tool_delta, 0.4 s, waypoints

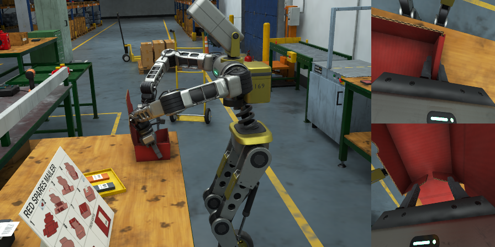R -202 627 1873, -1 100 -1, -99 -1 -10, 71. L -143 687 1663, 41 91 4, 8 0 -100, 10. Base. Camera 1514, -1 31 95, 100 3 0

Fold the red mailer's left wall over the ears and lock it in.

R497499512501499501501 L495502522499503500497 B500500500
